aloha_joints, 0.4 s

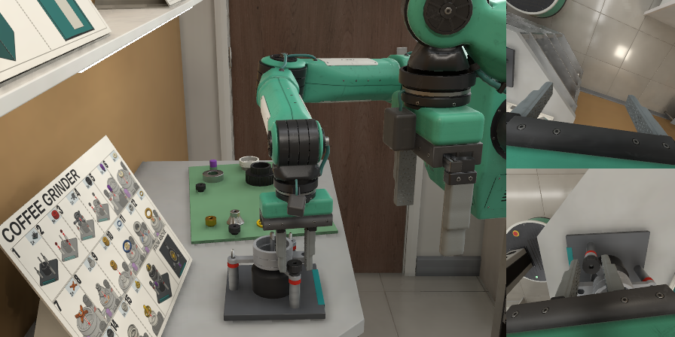R joints 96 -14 -94 73 -83 87 -3, 500 233 977, 1 -1 -100, 100 -1 1, 33. L joints 166 80 -137 100 -74 116 -162, 430 559 1201, 0 0 -100, 0 100 0, 110. Torso joints 607. Camera 674 1087 1457, -12 -93 -34, -99 13 -3
[2.894, 1.389, -2.392, 1.739, -1.296, 2.017, -2.823, 1.00, 1.677, -0.236, -1.638, 1.280, -1.455, 1.515, -0.052, 0.30, 0.607]

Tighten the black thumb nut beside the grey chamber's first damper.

[2.894, 1.390, -2.392, 1.739, -1.296, 2.018, -2.823, 1.00, 1.656, -0.237, -1.614, 1.273, -1.480, 1.544, -1.031, 0.30, 0.607]
